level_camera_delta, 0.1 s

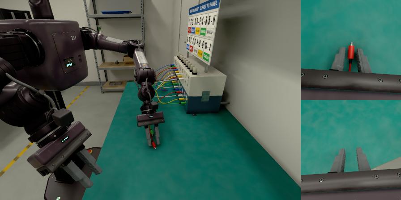R -143 310 218, 55 82 -18, -31 0 -95, 23. L 4 432 452, 14 82 -55, -97 0 -24, 24. Base. Camera 449, -1 46 89, 100 2 0

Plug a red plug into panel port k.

R500500500 L500500500500500500476 B500500500
